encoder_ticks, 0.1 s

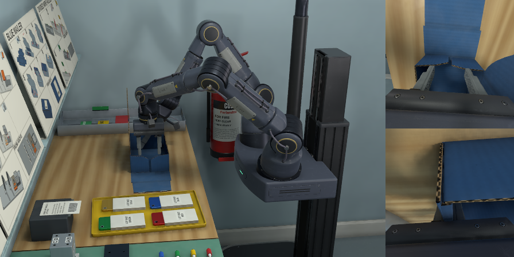R joints -21 39 -26 112 -100 4 97, 546 -197 805, 54 0 -84, -3 100 -1, 10. L joints -14 51 18 77 -34 67 -46, 521 12 867, 0 -1 -100, 100 0 0, 61. Torso joints 436. Base. Camera 584 1734 1641, -12 -92 -37, -99 13 0
1812,2497,1758,3319,908,2089,3147,10,1888,2625,2252,2928,1660,2815,1523,61,436,0,0,2048

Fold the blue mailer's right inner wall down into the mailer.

1864,2487,1816,3316,847,2126,3183,7,1911,2585,2252,2960,1665,2818,1507,61,436,0,0,2048
